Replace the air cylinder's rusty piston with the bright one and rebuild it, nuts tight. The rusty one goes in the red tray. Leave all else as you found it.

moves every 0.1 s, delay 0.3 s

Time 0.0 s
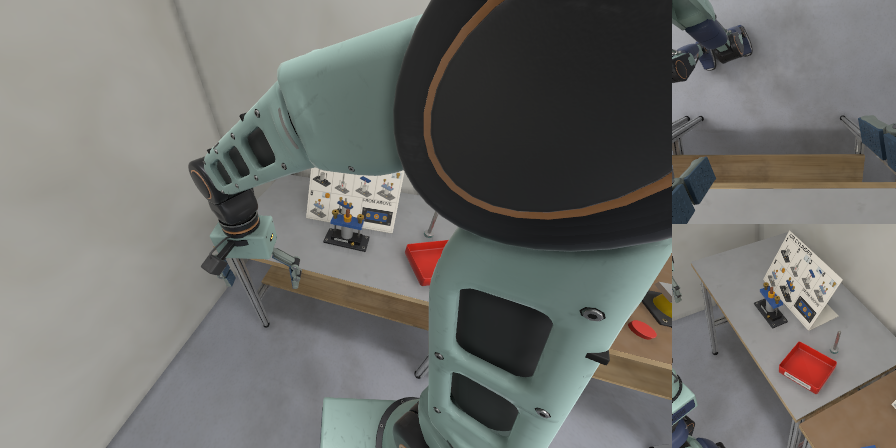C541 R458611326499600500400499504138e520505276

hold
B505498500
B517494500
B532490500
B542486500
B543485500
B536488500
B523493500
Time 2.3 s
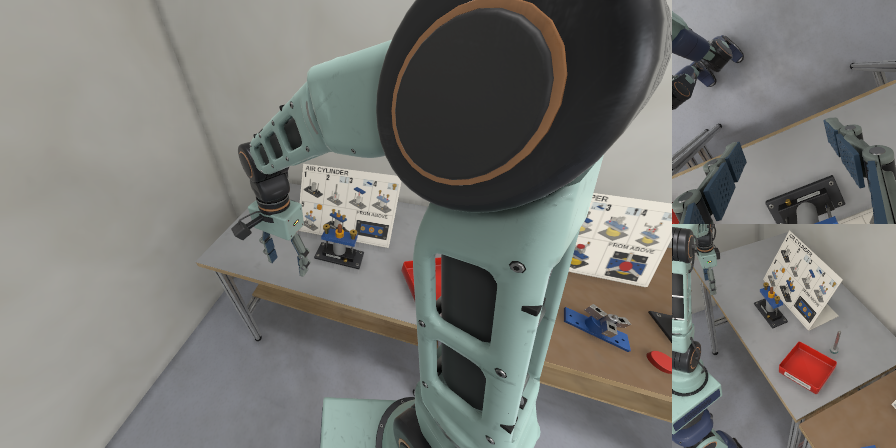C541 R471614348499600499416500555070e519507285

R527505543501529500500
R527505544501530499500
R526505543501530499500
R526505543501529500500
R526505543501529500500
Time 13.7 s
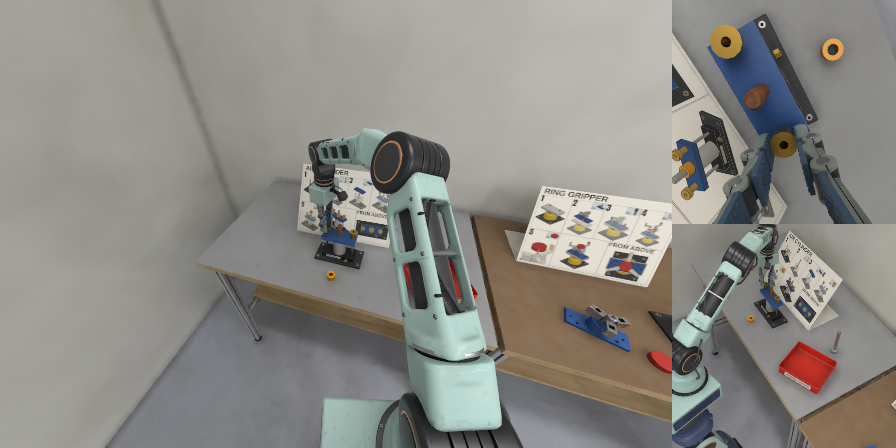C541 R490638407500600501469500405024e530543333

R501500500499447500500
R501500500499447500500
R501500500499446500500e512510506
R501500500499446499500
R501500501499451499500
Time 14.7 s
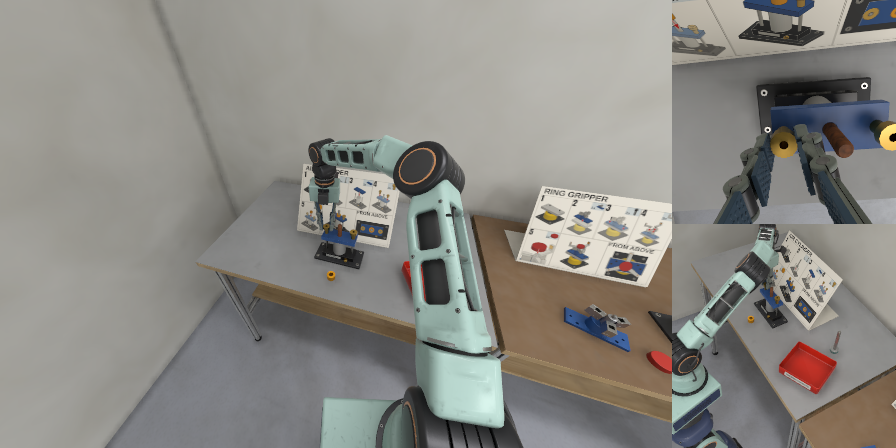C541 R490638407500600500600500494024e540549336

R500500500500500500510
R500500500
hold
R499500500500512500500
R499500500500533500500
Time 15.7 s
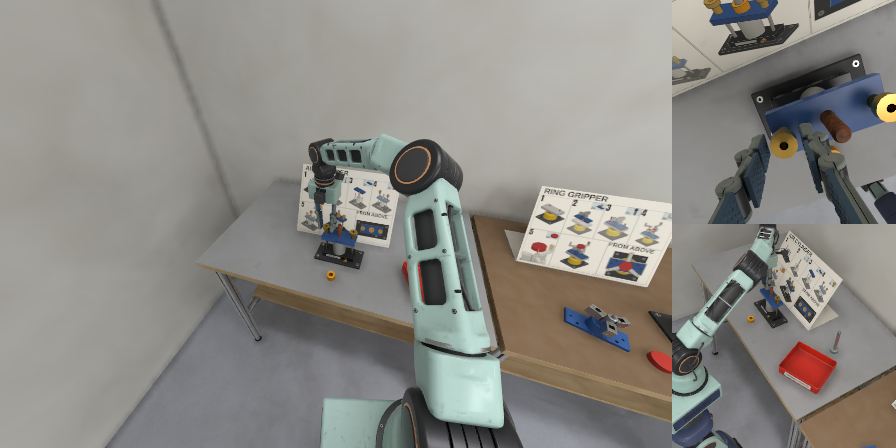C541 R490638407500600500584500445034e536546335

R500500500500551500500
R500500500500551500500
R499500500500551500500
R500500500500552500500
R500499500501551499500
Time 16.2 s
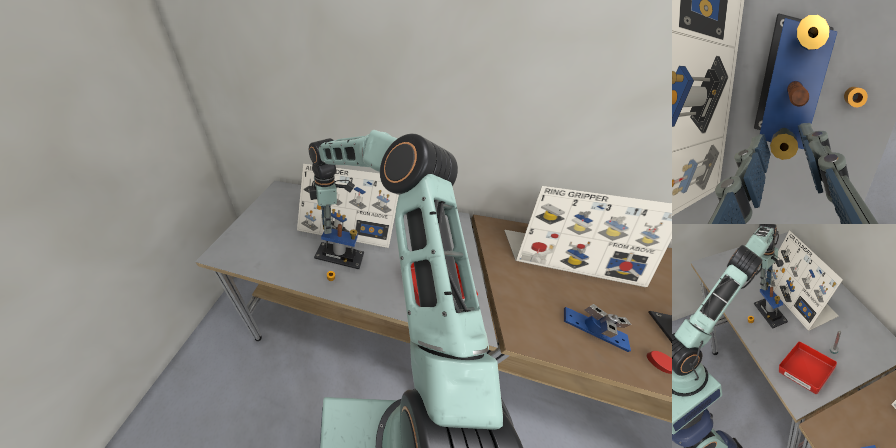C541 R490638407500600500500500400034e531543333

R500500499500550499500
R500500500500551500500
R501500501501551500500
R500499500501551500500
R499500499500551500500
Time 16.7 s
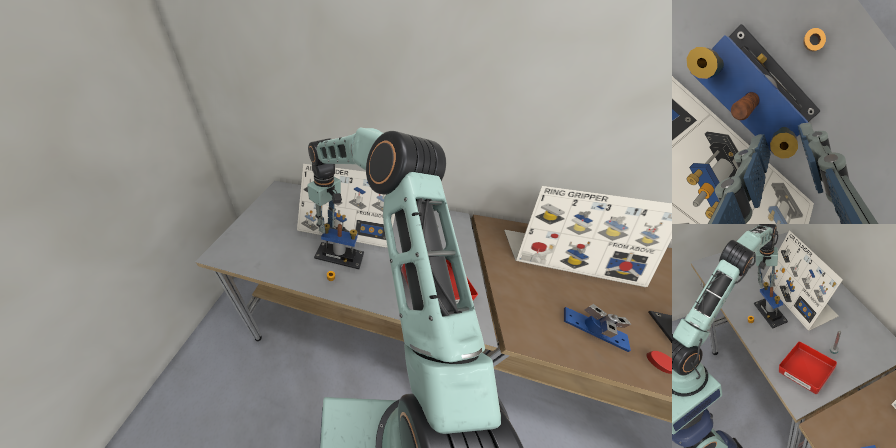C541 R490638407500600500412500453034e524541331

R500501500500552500500
R500500500500551500500
R500499500501551500500
R500500500501552499500e492498497
R500500500500551499500
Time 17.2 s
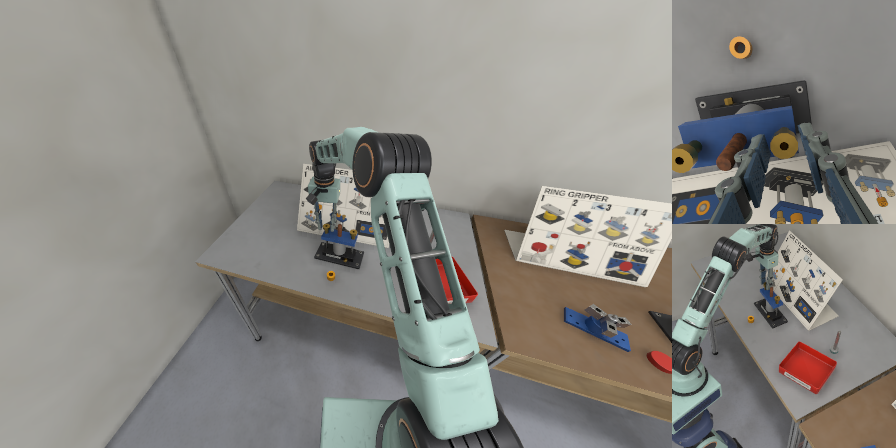C541 R490638407500600500408500538034e518540329

R500500500500551500500
R500500500501551500500
R500500500501551500500
R500500500501551500500
R500500500500551500500
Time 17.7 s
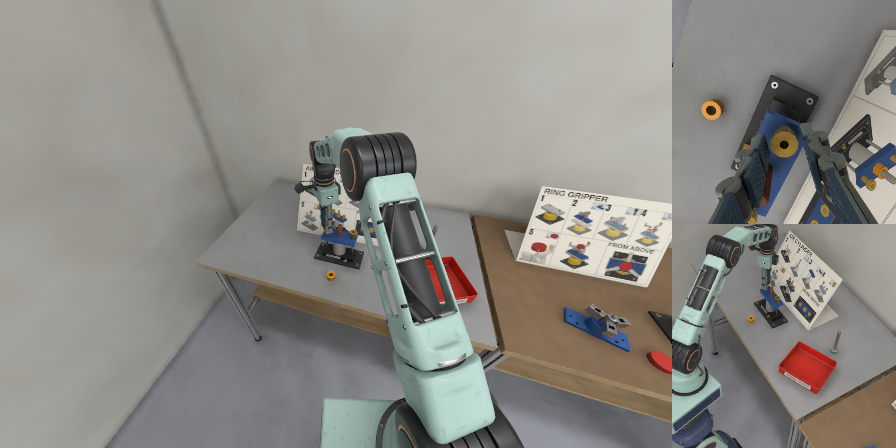C541 R490638407500600500480500598034e513539327

R500500499500552500500
R500500500500539499500
R500500500500518499500
hold
hold
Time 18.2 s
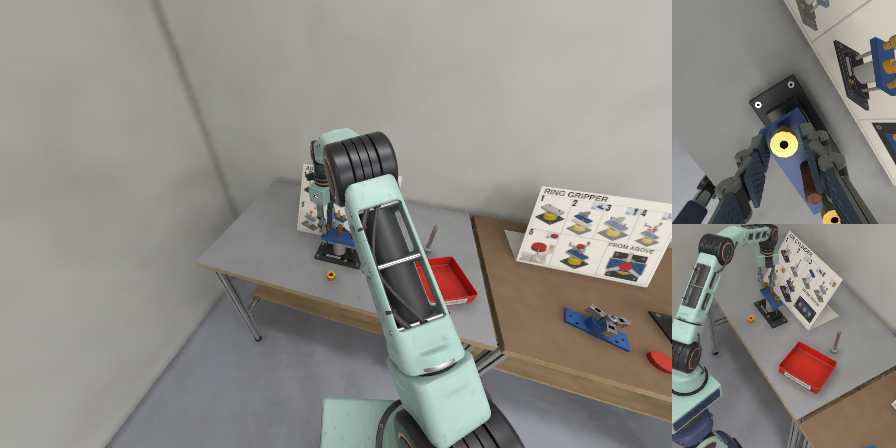C541 R490638407500600500569500572034e506540326

hold
R500500500500498500486
R500500500500494500500
R500500500500476500500
R500500500500458500500
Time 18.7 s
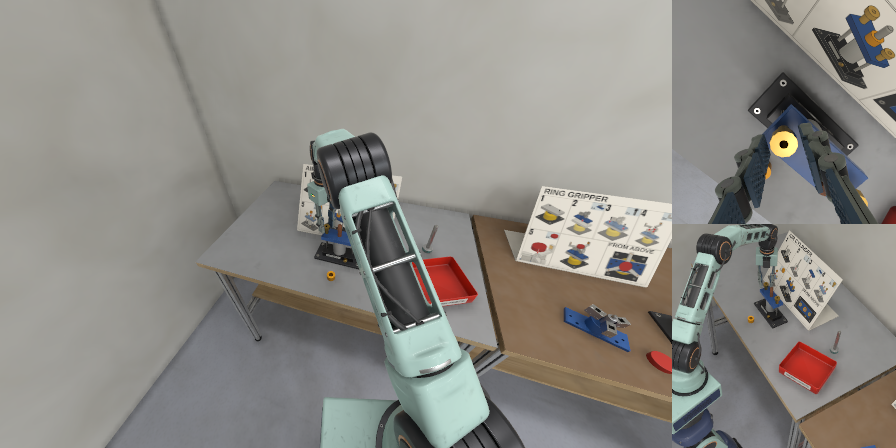C541 R490638407500600500574500567031e506540326

R500500500500450501500
R500500500499449501500
R500500500499449500500
R500500499499450500500
R500500499499449500500
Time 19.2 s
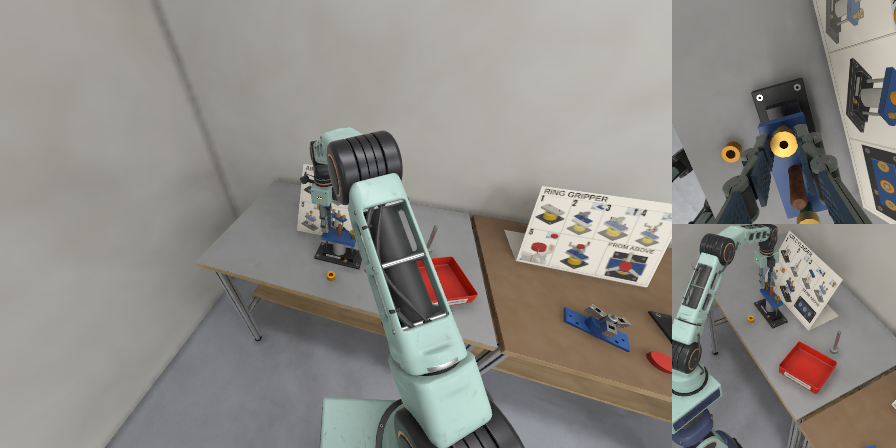C541 R490638407500600500510500599025e511539327

R500500499499449500500
R500500499499449500500
R500500499499448500500
R500500499498449500500
R500500499498449500500
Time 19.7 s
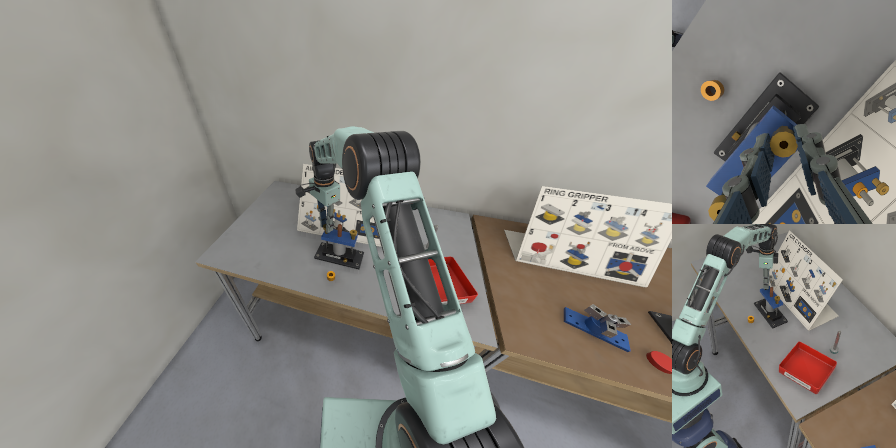C541 R490638407500600501424499565024e517539328

R500501499499449500500e514504505
R500501499499448500500
R500501499499450500500
R500501499499449500500
R500501499499449500500
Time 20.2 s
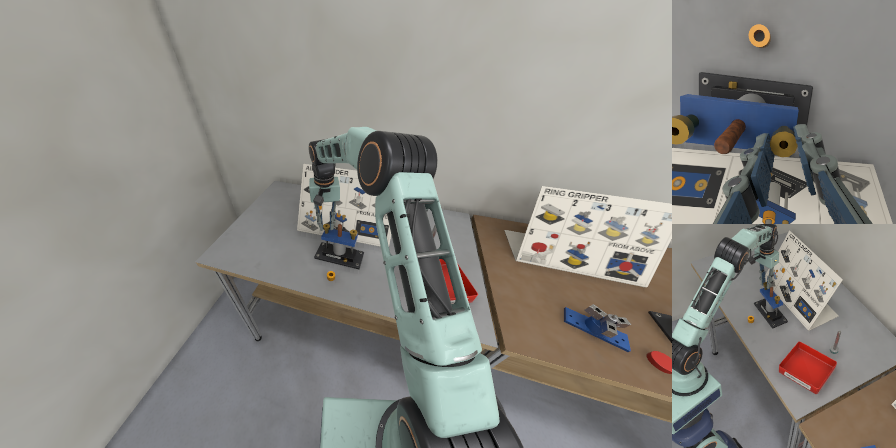C541 R490637407500600501404500473024e523540330

R501501499499449500500
R501501499499449500500
R501501499499449500500
R501501499499450500500
R501501499499449500500
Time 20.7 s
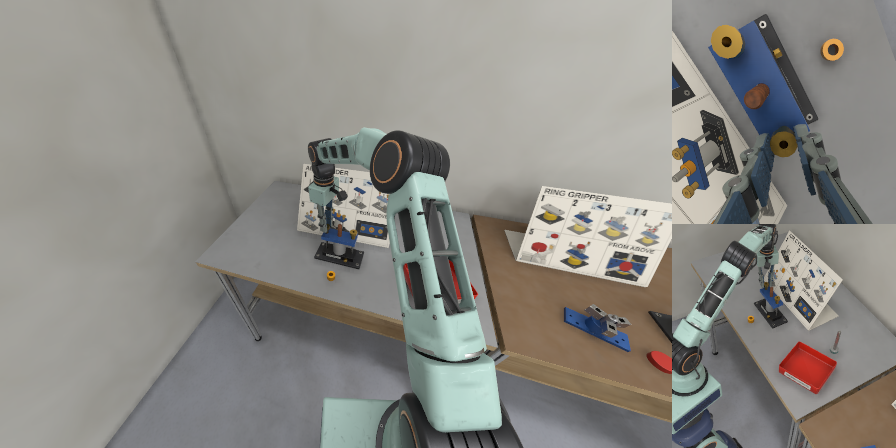C541 R490637407500600501469501405024e529542332

R501501500499449500500e512509506
R501501500499450500500
R501501500499449500500
R500501500499449499500
R500501500499449499500
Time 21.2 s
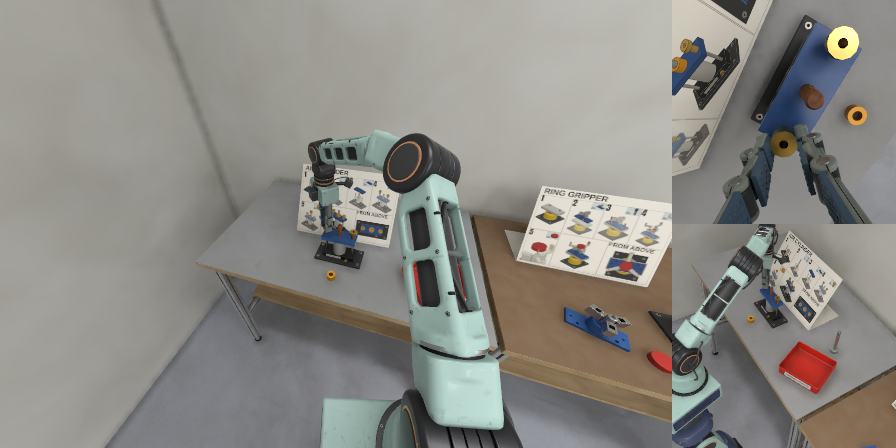C541 R490637407500600501561501421024e535545334

R500501500499453500500
R500501500500470500500
hold
hold
R500501500500500500500
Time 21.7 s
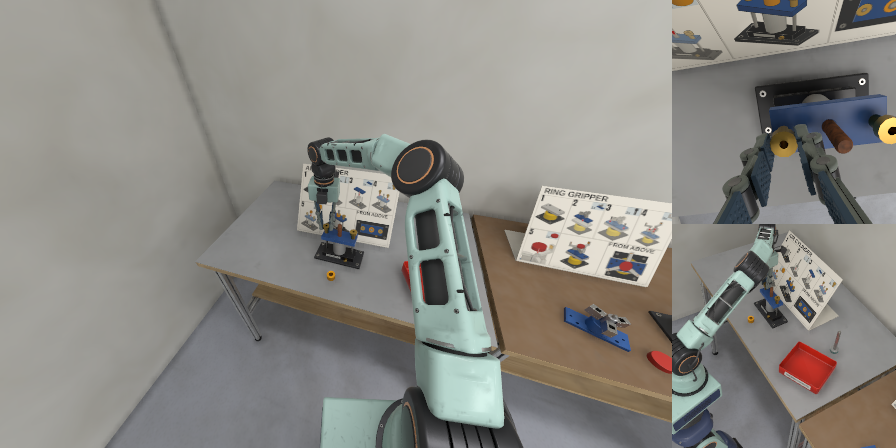C541 R490637407500600500600500492024e539548336

hold
R500501500500500500515
R500501500500500500509
hold
hold
hold
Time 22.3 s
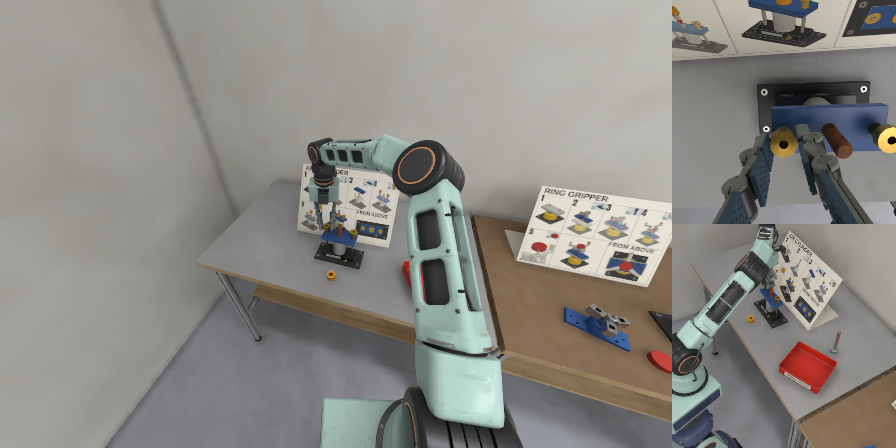C541 R490637407500600500600500494036e539548336

hold
hold
hold
R500500500500504500500
R500500500500522500500
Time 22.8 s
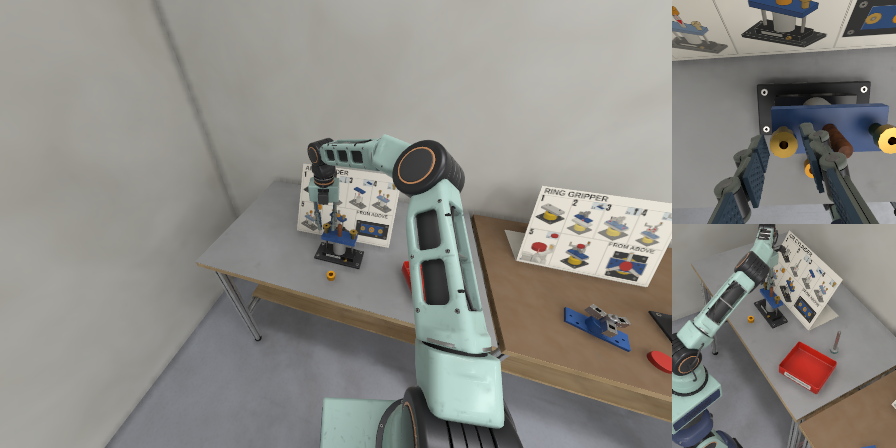C541 R490637407500600501600500494034e539548336

R500500500500541500500e496497499
R500499500500550500500
R500500500500551500500
R500500500501551500500
R500500500501551500500
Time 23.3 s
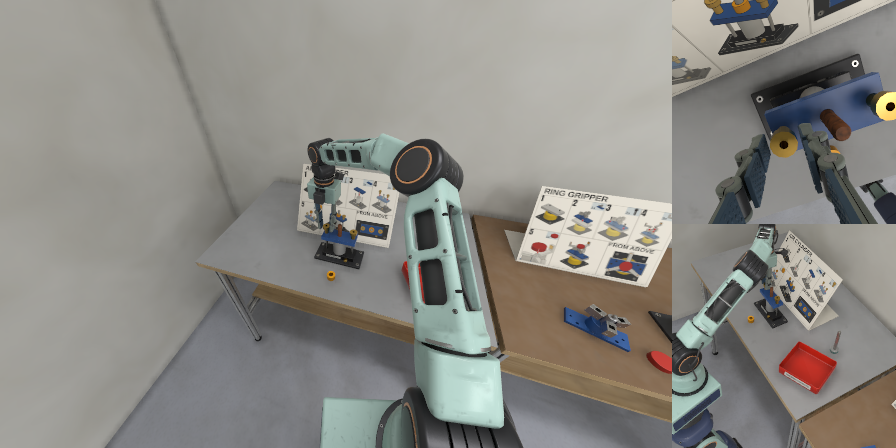C541 R490638407500600500578500437034e537547335

R500500500500551500500
R500499500500551500500
R500500500500551500500
R501500500500551500500
R500500500500551500500
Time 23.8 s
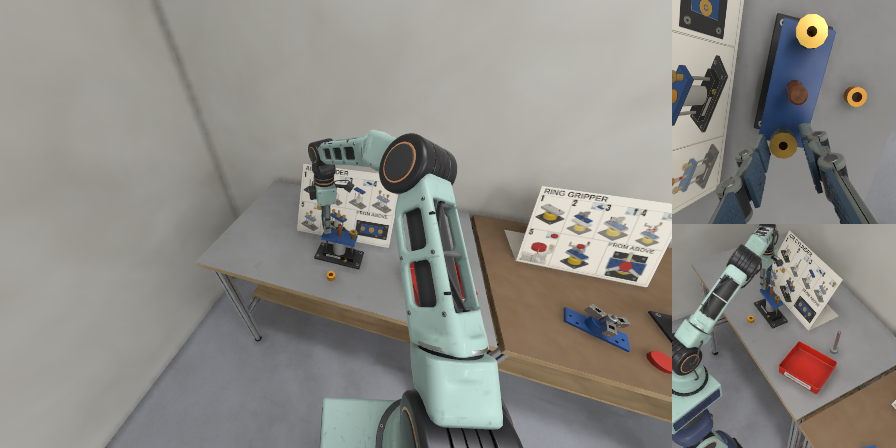C541 R490638407500600500501500400034e531543333

R500500500501552500500
R500500500501551499500
R500499500500551500500
R500500500500551500500
R500500500500551500500e492499498
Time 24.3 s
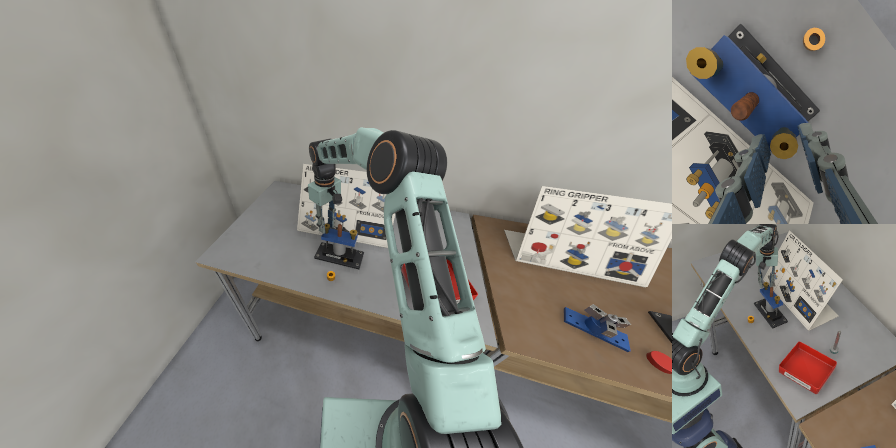C541 R490638407500600501417500444034e525541331

R499500500500552500500
R500500500501551500500
R500500500501551499500
R500500499500551500500
R500500500500550500500
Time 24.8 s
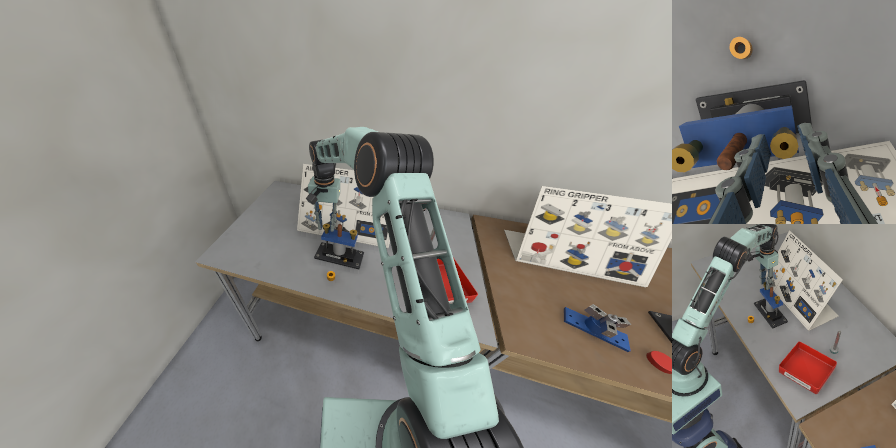C541 R490638407500600500412500547034e519539329

R501500501501551500500
R500500500501551500500
R500500499500547500500
R500500500500530500500
hold
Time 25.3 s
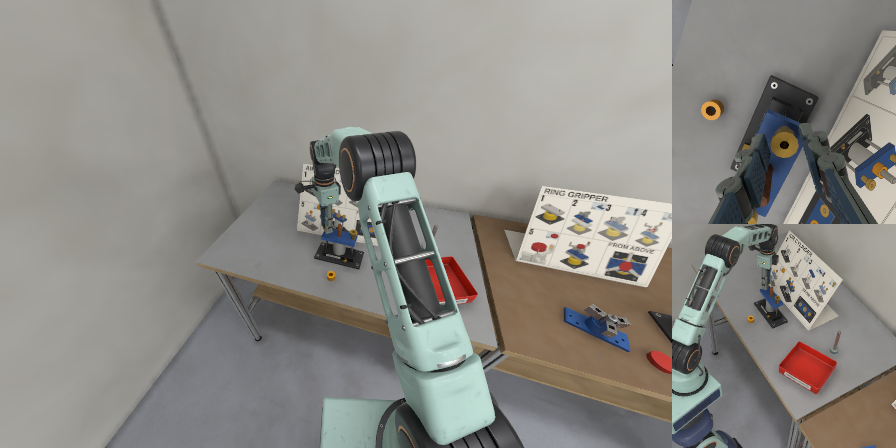C541 R490638407500600500480499598034e513539327

hold
hold
R500500500500498499487
R500500500500494499500
R500500500500477500500
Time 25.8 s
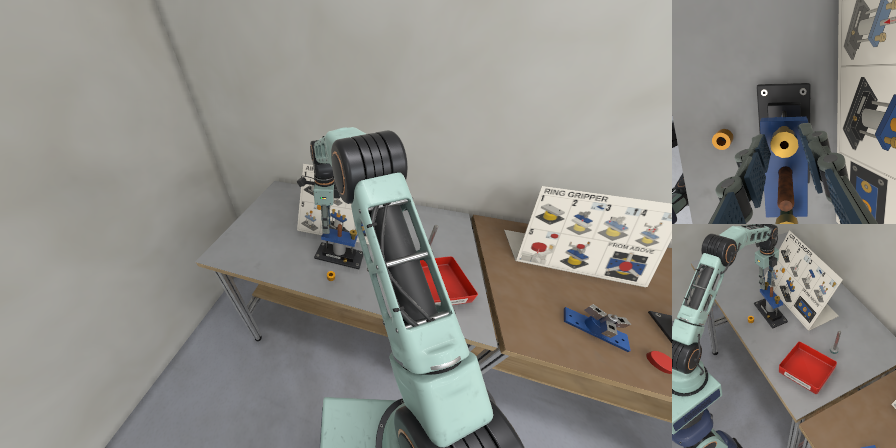C541 R490638407499600500506500600034e511539327

R500500499499458501500
R500500499499450500500
R500500499499450500495
R500500499499449500500
R500500499499449500500e515502505
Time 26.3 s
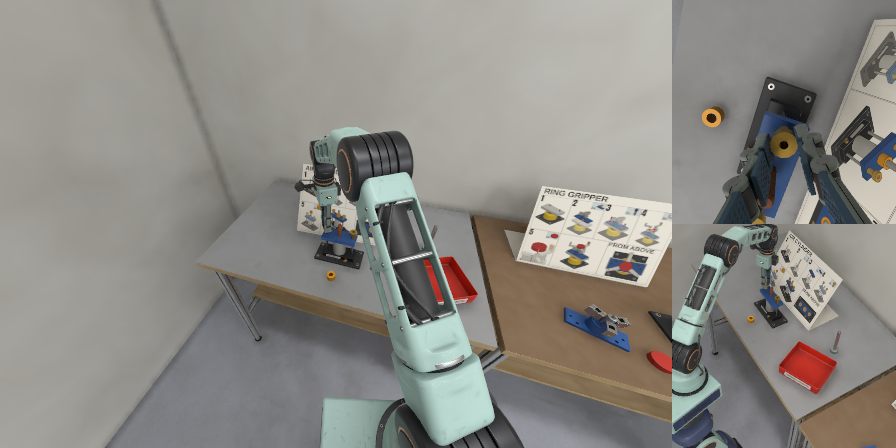C541 R490638407500600501453500588025e514539327

R500500499499449500500
R500500499499450500500
R500500499499449500500
R500500499499449500500
R500500499499449500500
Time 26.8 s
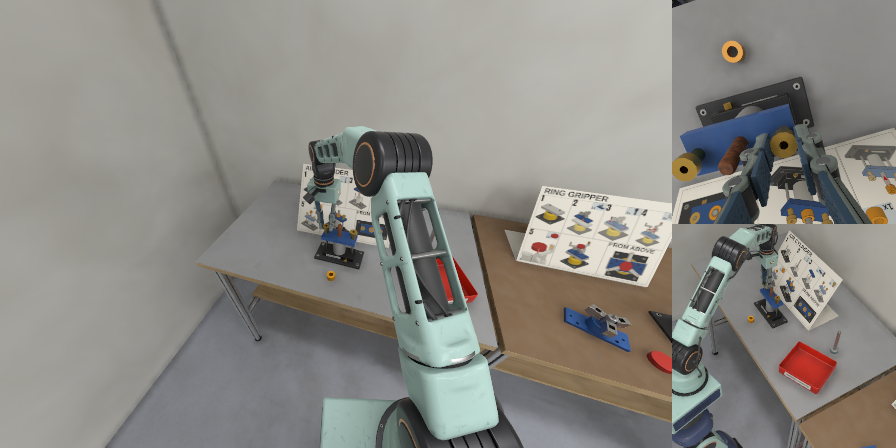C541 R490637407500600501401500512024e521540329

R500500499499449500500
R501500499499449500500
R501500499499449500500
R501500499499449500500
R501500499499449500500
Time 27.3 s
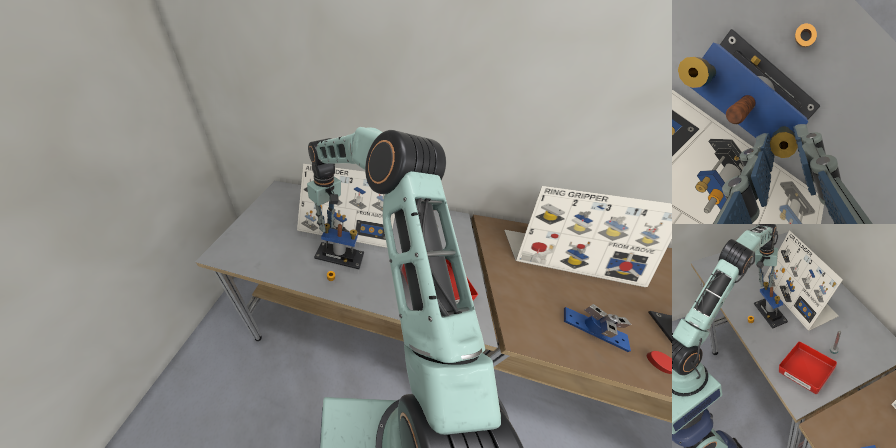C541 R490637407500600501435501424024e527541331

R501500499499450500500
R501500499499449500500
R501500499499449500500
R500500499499449499500e511510506
R500500499499449499500
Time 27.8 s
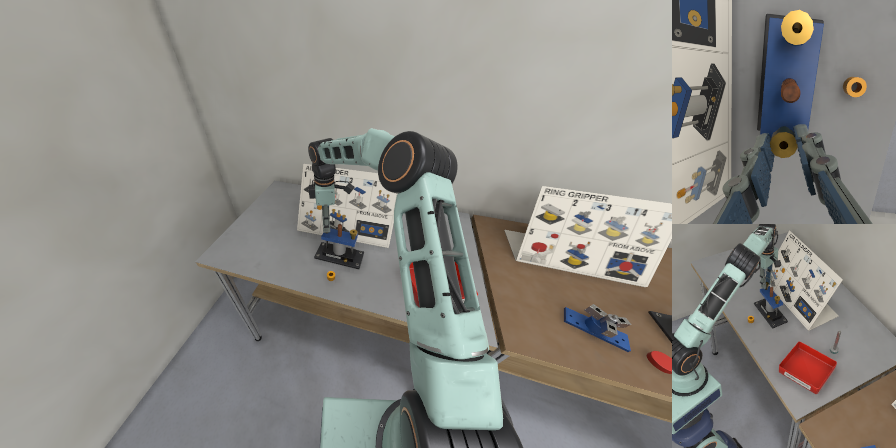C541 R490637407499600501527501404024e533543333

R501500499499449500500
R500500499499449500500
R500500499499453500500
R500500500499471500500
R500500500500490500500
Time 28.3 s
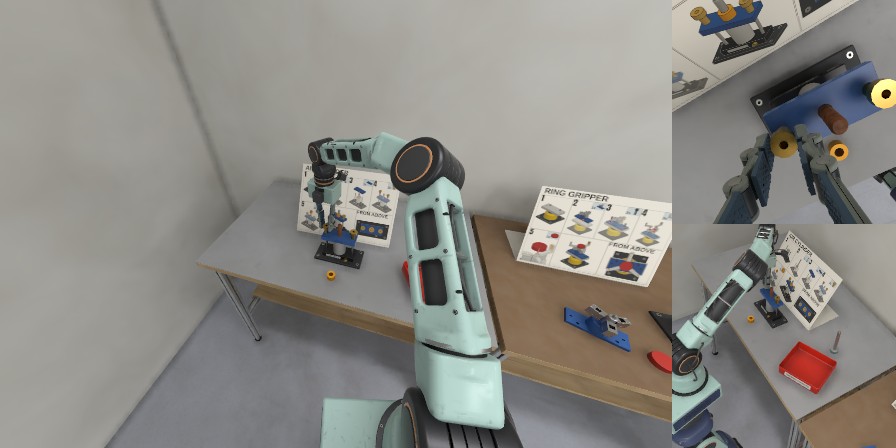C541 R490637407500600501595500468024e538547335

R500500499500498500500
hold
hold
R500500500500500500514
R500500500500500500509
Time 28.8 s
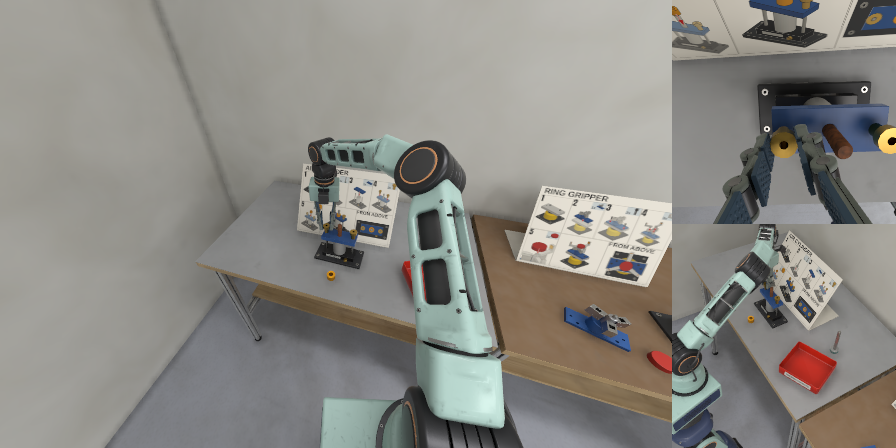C541 R490637407500600501600500494024e540548336

hold
hold
R500500500500504500500
R500500500500522500500
R500500500500541500500
R500500500500550500500
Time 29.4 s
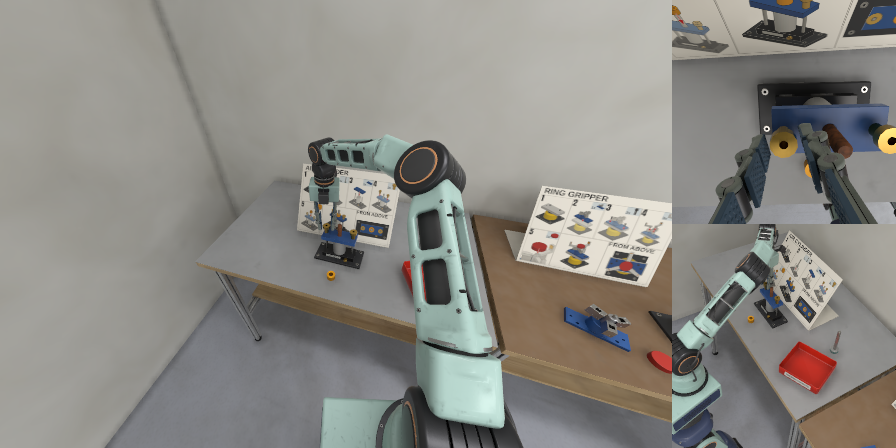C541 R490637407500600501600500493033e539548336

R500499500500552500500
R500499500500551500500
R500500500500551500500e493495498
R500500500500551499500
R501500500500551499500
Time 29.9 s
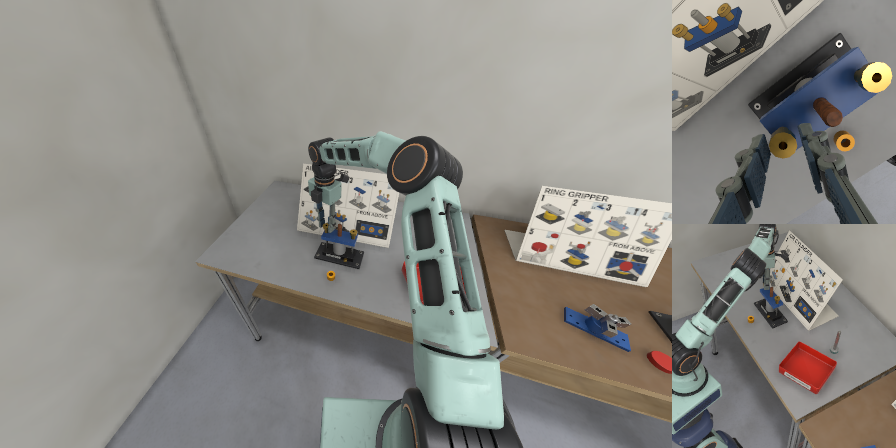C541 R490637407500600500563501423033e534545334

R499500500501551500500
R500500500501551500500
R500500500500551500500
R500500500500551500500
R500500500500551500500
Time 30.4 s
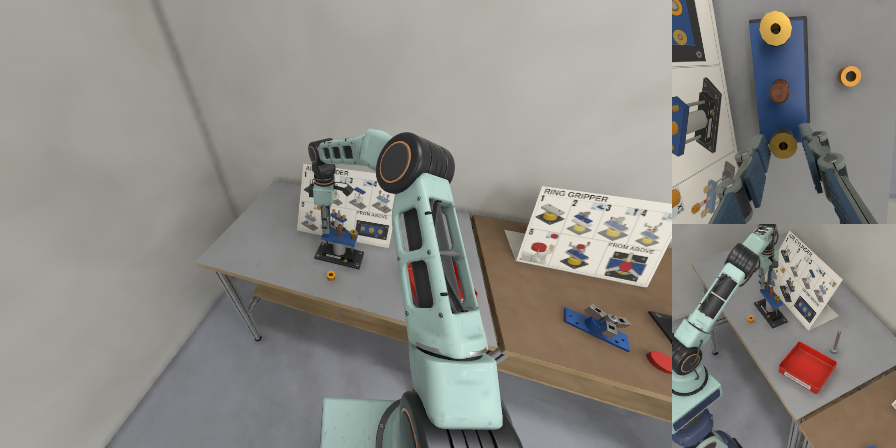C541 R490637407500600501471500404033e529542332

R500500500500551500500
R501500500501551500500
R500500500501551499500
R500500500500550500500
R500500500500551500500e492500498
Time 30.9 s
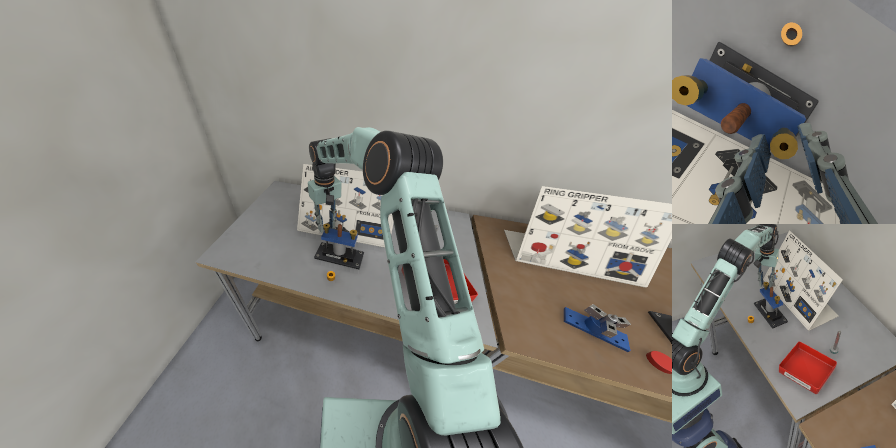C541 R490638407500600500402500481034e523540330

R501500500500551500500
R500499500501551500500
R499499500501552500500
R499500500500551500500
R500501500500550500500
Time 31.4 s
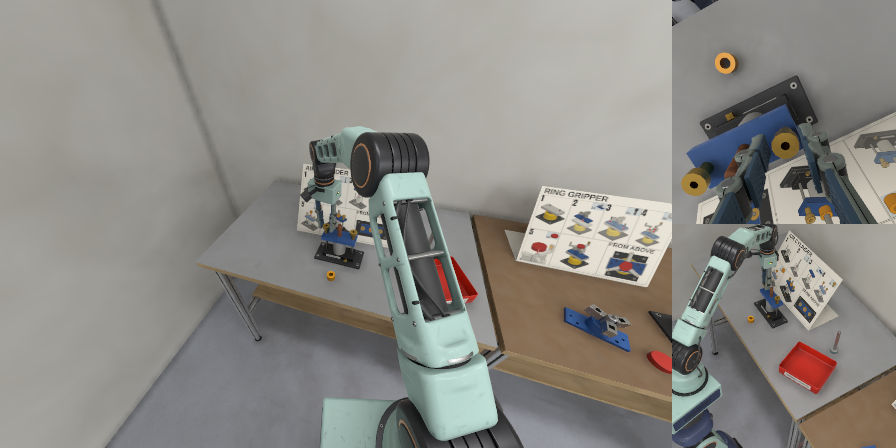C541 R491637407500600500422500563033e517539328

R501500500500547499500
R500499500501530499500
R500500500
R500500500500501500500
hold
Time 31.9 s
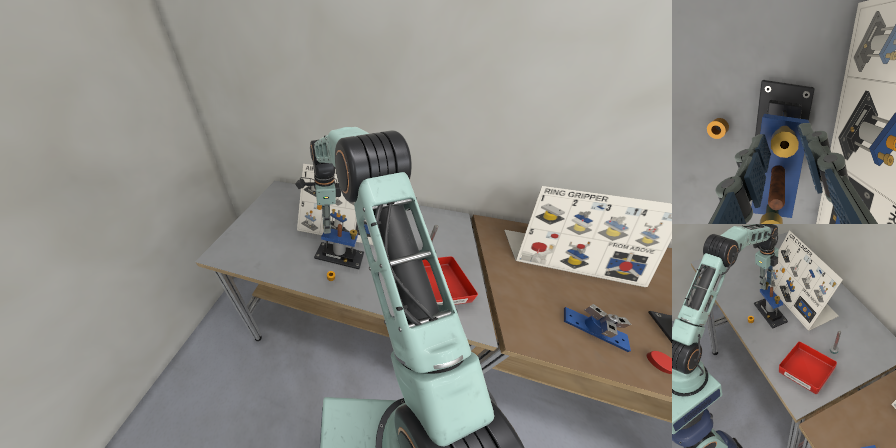C541 R490637407500600500503500600033e511539327

hold
R500500500500498500487
R500500500500493500500
R500500500500475500500
R500500499499456500500
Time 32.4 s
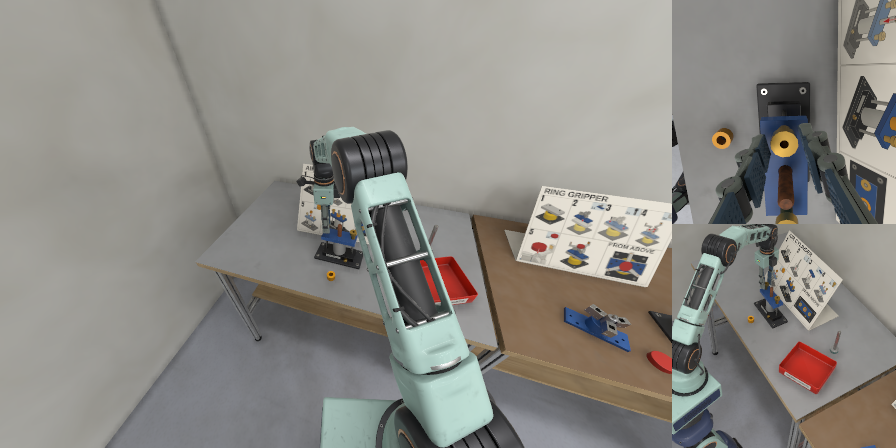C541 R490637407500600500506500600034e511539327

R500500499499447500500
R500499499499446500500
R500499499499446501500
R500499499499446501500
R500499499499446500500
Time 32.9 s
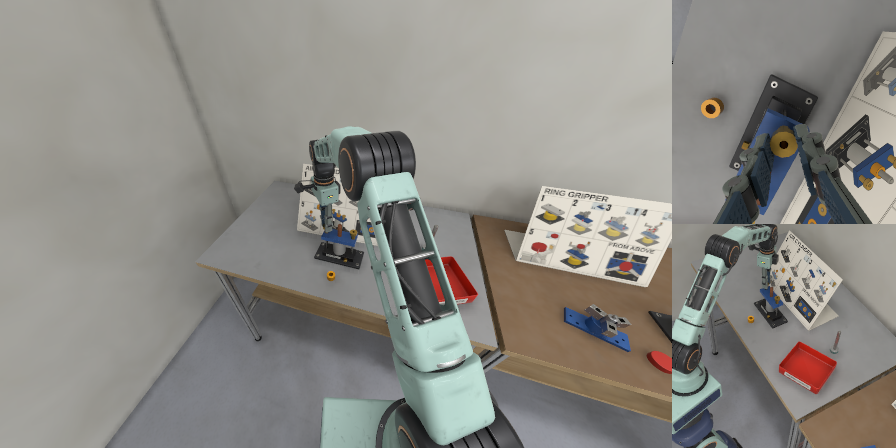C541 R490637407500600501442500582025e516539328

R500499499499446500500e516503505
R500499499499446500500
R500498499499446500500
R501498499499446500500
R501498499499446500500
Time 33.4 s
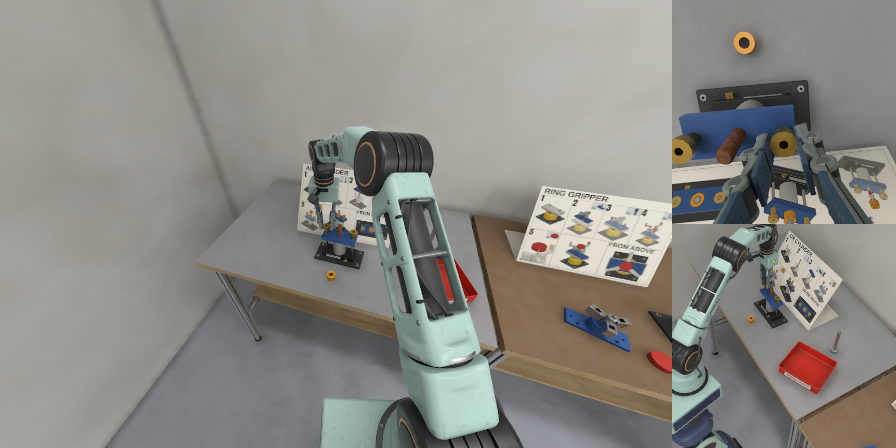C541 R490637407500600501400500492024e523540330

R501498499499446500500
R501498499499446500500
R501497499499446500500
R501497499499446500500
R501497499499446500500
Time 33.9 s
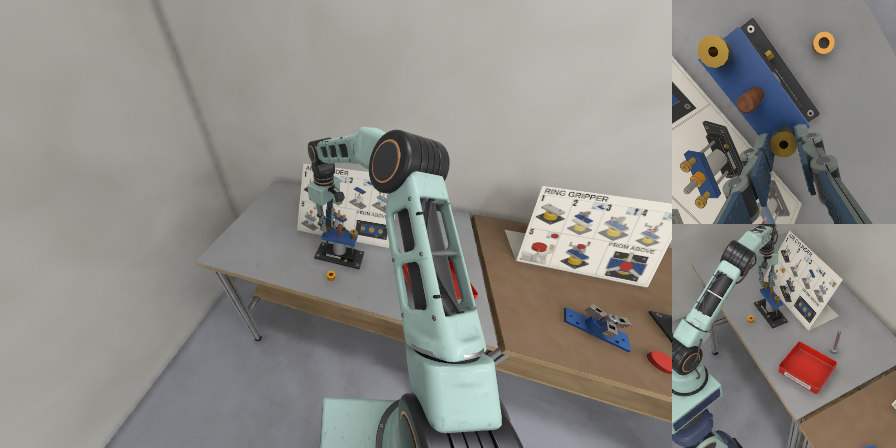C541 R490637407500600501456501410024e529542332

R501497499499446500500
R500499500499446500500
R500500500500450500500e512508505
R500500500500469500500
R501500500500490500500
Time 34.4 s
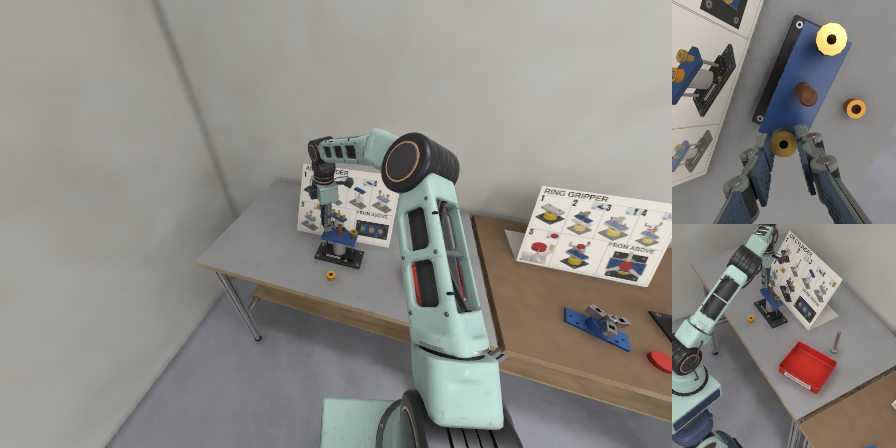C541 R490636407500600500563500422024e535545334

R500500500
hold
R500498500
R500493500
R499487500
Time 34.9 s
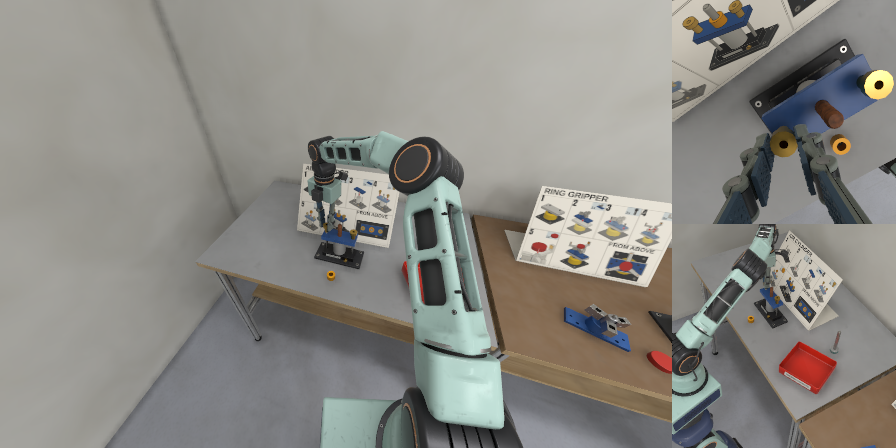C541 R490636407500600500582500443024e537546335

R493484502
R484485505500502500500
R474491508500511500500
R468499510500523500500
R467510510500536500500
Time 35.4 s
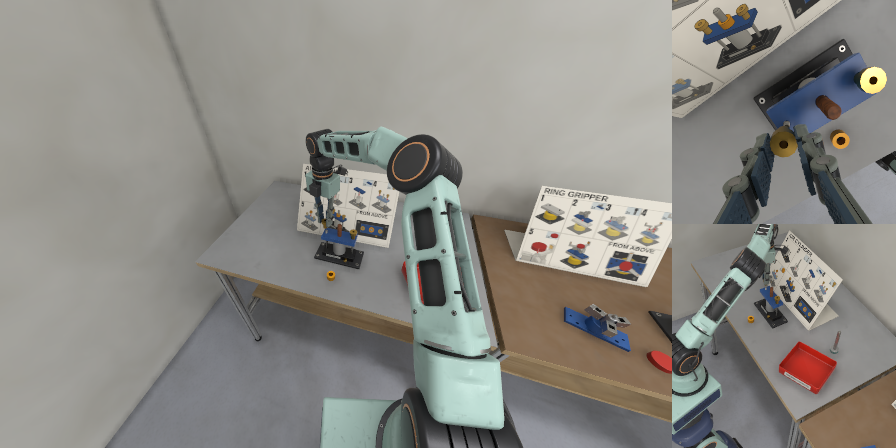C541 R485629408500600500580500440024e534546335

R471521510501547499500
R478529508501551499500
R484534505501552500500
R491537503501552500500
R495538502501553500500
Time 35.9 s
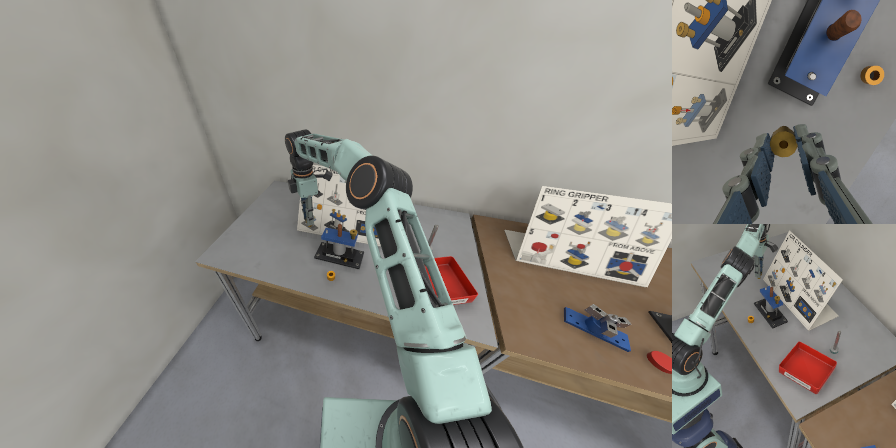C541 R471637413501600499523499403024e516558339

R497538501502553500500
R499537500501551500500
R500531500501541500500
R500526500501529500500
R500518499501516500500
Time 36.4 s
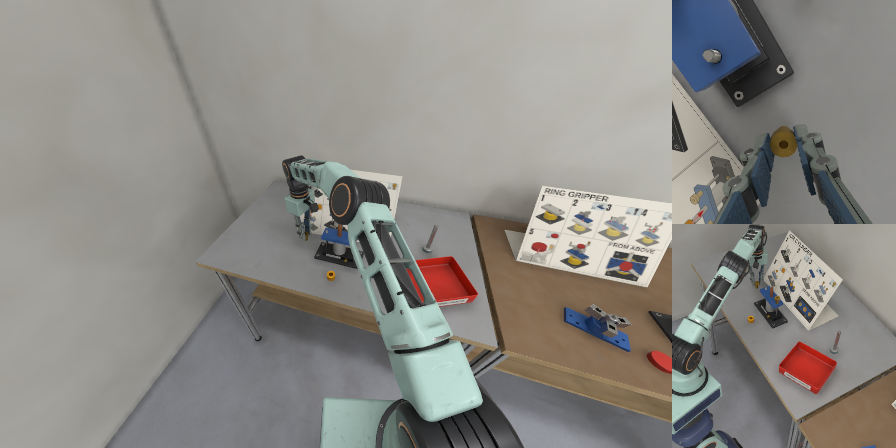C541 R468658414500600500431500428024e510566341

R500511499
R500506500
R500505500
R500503500
hold
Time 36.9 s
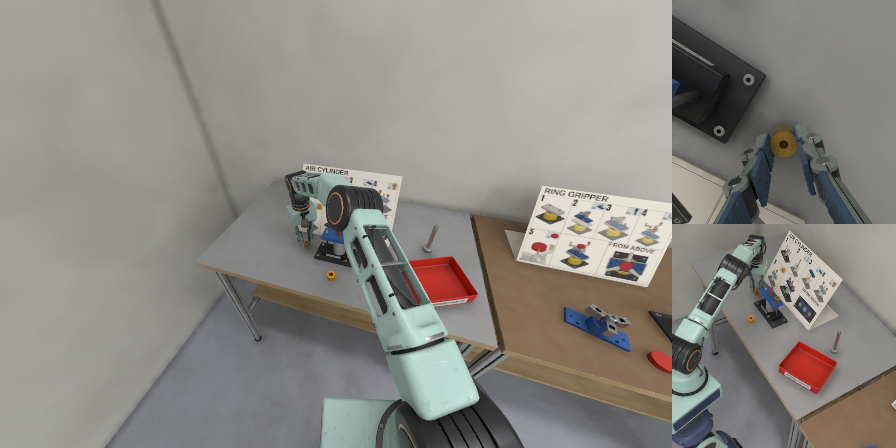C541 R468667414500600500414500450024e509570341

hold
R500502500500500500515
R500502500500500500512
hold
hold
hold
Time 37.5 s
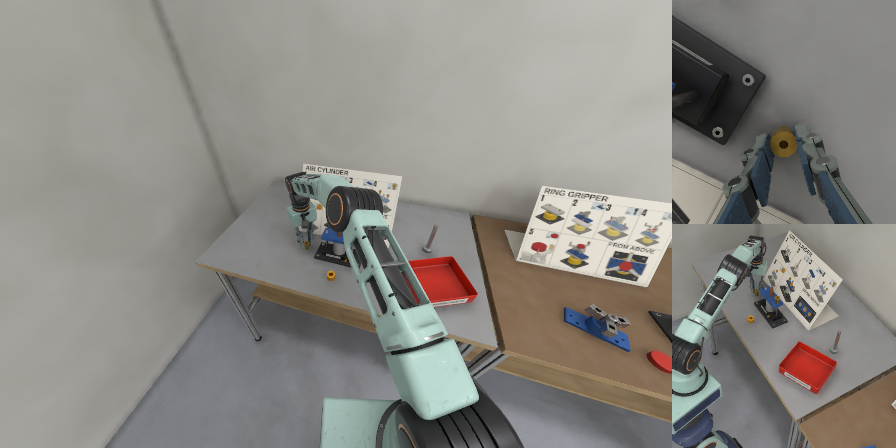C541 R468668414500600500414500450036e509570341

hold
R500489500
R500477500500502500500e505490500
R500464500500511500500e504484497
R502456500500523500500
R504451499500536500500
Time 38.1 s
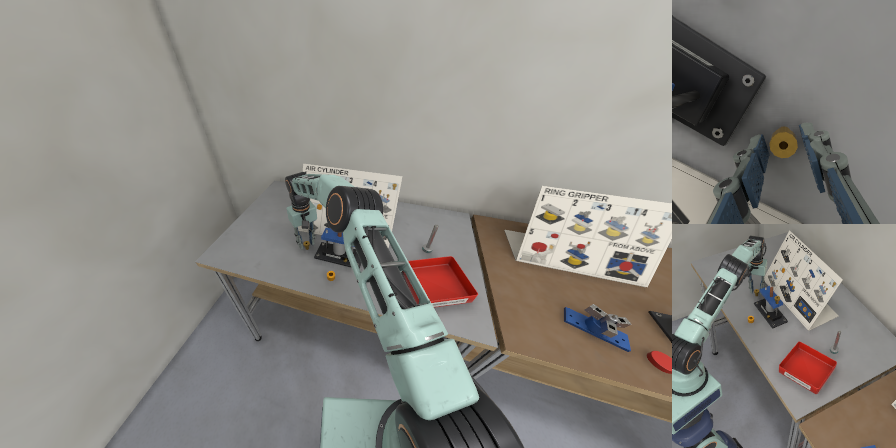C541 R468665414500600501413500450037e510568341

R508450497500547500500
R517454495500551500500
R526459492500552500500
R536469489500552500500
R543479487500552500500
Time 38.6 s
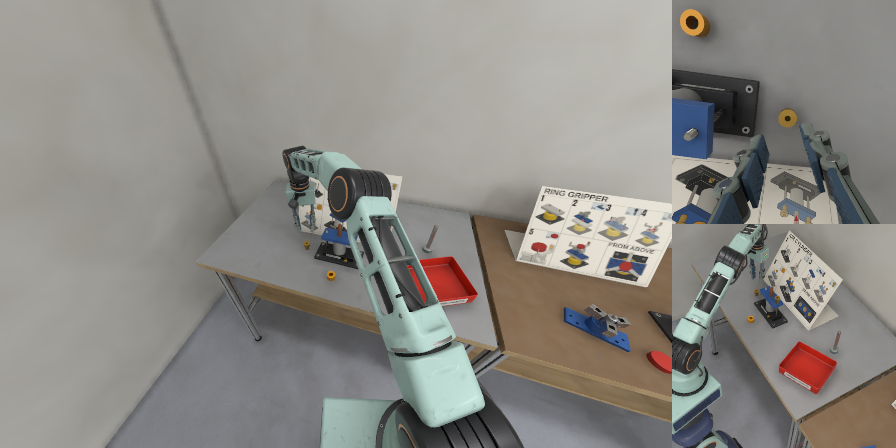C541 R471640413500600501401500510037e511553335

R547488486500552500500
R549494485500552500500
R548498485499551500500
R547500486499551499500
R539500488500551499500
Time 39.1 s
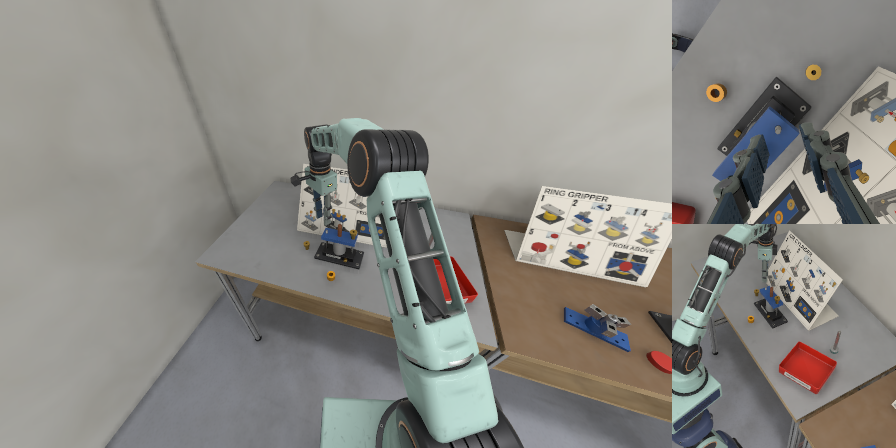C541 R493628406500600501455499589037e520533324

R529501491500550499500
R517510495500541499500e500499499
R508520498500529499500
R503521499500515500500
R501517499
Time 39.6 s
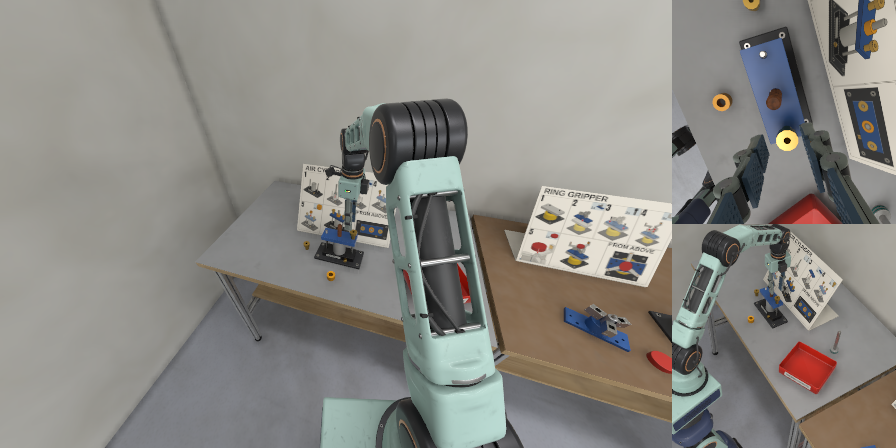C541 R514628400500600500547500588037e523527319

R500512500
R500509500
R499505500
hold
R500500500
